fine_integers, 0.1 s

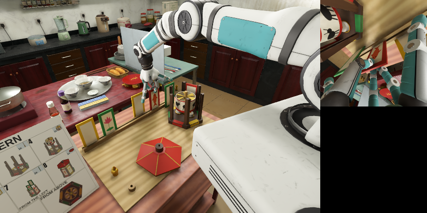R 797 75 155, 8 -20 -98, 93 37 0, 5, tips 0 -10 148, 111 -36 131, 6 8 149, -7 8 149, -113 -37 129. Base. Camera -47 360 642, 77 -29 -56, -38 -93 -3
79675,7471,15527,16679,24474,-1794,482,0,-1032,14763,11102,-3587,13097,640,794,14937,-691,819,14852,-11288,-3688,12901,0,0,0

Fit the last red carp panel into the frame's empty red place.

79659,7443,15494,16679,24479,-1800,0,0,-361,14415,11002,-3588,13147,137,146,14433,-323,468,14427,-10888,-3538,13201,6,-3,0
